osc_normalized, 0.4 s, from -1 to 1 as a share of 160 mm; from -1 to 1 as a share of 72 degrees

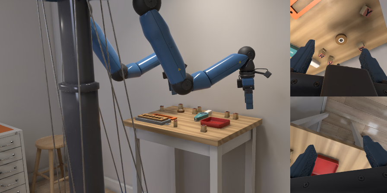R 479 -456 136, 9 -3 -100, -87 -49 -7, 94. L 574 54 136, 11 -4 -99, 69 72 5, 94. Base. Camera -938 -1134 475, 72 67 -19, 68 -74 -4

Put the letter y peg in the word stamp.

[0.002, 0.006, -0.115, 0.000, 0.000, 0.000, -1.00, 0.001, 0.001, -0.122, 0.000, 0.000, 0.000, -1.00, 0.000, 0.000, 0.000]
